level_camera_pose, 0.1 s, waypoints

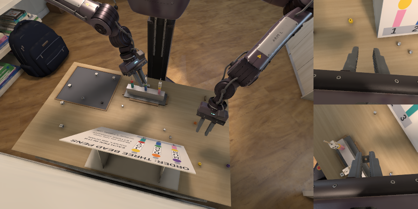R -36 540 429, 38 87 -32, -64 -1 -77, 13. L 231 603 228, -20 87 -45, -92 0 40, 28. Base. Camera 786, 5 86 50, 100 -5 0
R491635357538587468436499423013 L558651307480587455408500540028 B500500500

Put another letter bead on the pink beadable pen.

R501631362545586479457500410000 L568654298490587451402500520028
